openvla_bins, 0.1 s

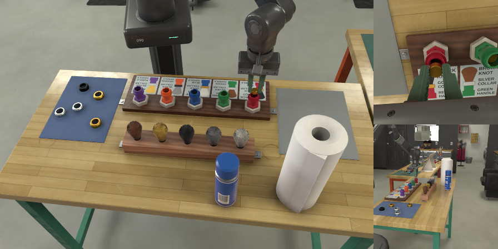R 207 -111 974, 7 63 77, -99 -6 14, 18. Camera 1566, -6 -64 -77

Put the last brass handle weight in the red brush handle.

128 130 131 128 128 128 31
